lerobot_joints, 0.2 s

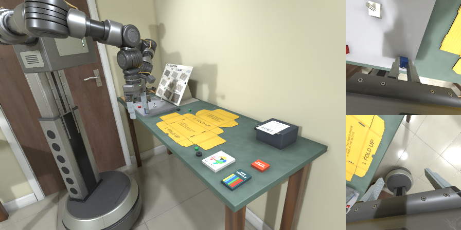R joints 90 26 -107 89 -73 0 154, 552 -212 1000, 0 0 -100, 0 -100 0, 110. L joints 68 27 -112 104 -63 -26 27, 397 194 833, 0 0 -100, 68 -73 0, 19. Torso joints 874. Base. Camera 890 -866 1261, -26 89 -38, 97 24 -10
{"right_j1.pos": 90.2, "right_j2.pos": 25.6, "right_j3.pos": -106.6, "right_j4.pos": 89.0, "right_j5.pos": -73.5, "right_j6.pos": 0.5, "right_j7.pos": 153.5, "right_grip.pos": 100, "left_j1.pos": 68.3, "left_j2.pos": 27.2, "left_j3.pos": -111.7, "left_j4.pos": 104.0, "left_j5.pos": -63.1, "left_j6.pos": -26.3, "left_j7.pos": 27.2, "left_grip.pos": 17, "t1.pos": 874.0, "forward.pos": 0.0, "left.pos": 0.0, "turn_left.pos": 0.0}

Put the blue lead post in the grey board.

{"right_j1.pos": 90.2, "right_j2.pos": 25.6, "right_j3.pos": -106.6, "right_j4.pos": 89.0, "right_j5.pos": -73.5, "right_j6.pos": 0.5, "right_j7.pos": 153.5, "right_grip.pos": 100, "left_j1.pos": 68.2, "left_j2.pos": 27.0, "left_j3.pos": -111.7, "left_j4.pos": 103.7, "left_j5.pos": -63.1, "left_j6.pos": -26.3, "left_j7.pos": 27.1, "left_grip.pos": 0, "t1.pos": 874.0, "forward.pos": 0.0, "left.pos": 0.0, "turn_left.pos": 0.0}
